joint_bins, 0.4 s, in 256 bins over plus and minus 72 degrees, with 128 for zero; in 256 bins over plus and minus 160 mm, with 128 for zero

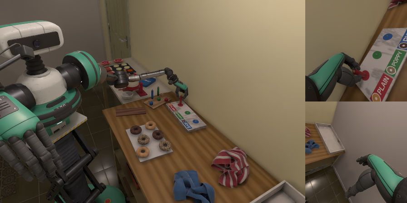R joints -5 132 36 100 117 -71 33, 447 -262 537, 0 0 -100, 100 0 0, 96, tips 15 -12 123, 21 106 124, 4 106 125, -13 107 122, -28 104 102. L joints -3 54 39 61 55 -61 -23, 338 754 92, -1 2 -100, -90 -45 1, 13, tips 16 -31 124, 24 -58 125, 6 -60 125, -10 -41 56, -22 -42 51. Torso joints 373. Base. Camera 785 -367 841, -44 71 -55, 85 53 0

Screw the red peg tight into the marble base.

128 128 128 128 128 128 128 255 128 128 128 128 128 128 128 128 128 128 128 128 128 128 128 137 121 115 143 65 110 228 51 128 129 128 128 125 128 128 126 128 128 129 133 128 129 132 128 128 128 128
